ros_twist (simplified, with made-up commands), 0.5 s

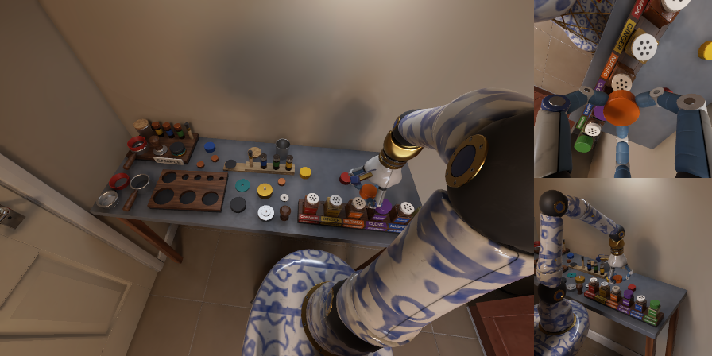R 383 -100 973, 1 -1 -100, 100 0 1, 41, tips 0 -30 135, 24 13 133, -24 13 133. Base. Camera 12 160 1519, 58 7 -81, 11 -99 0

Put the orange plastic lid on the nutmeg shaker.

twist: {linear: {x: -0.007, y: 0.011, z: -0.044}, angular: {x: -0.01, y: 0.01, z: 0.00}}
gripper: {position: 0.026}
thumb: {thumb_x: 0.000, thumb_y: 0.000, thumb_z: 0.000}
index: {index_x: 0.000, index_y: 0.000, index_z: 0.000}
middle: {middle_x: 0.000, middle_y: 0.000, middle_z: 0.000}
cmd_vel: {linear: {x: 0.000, y: 0.000}, angular: {z: 0.000}}
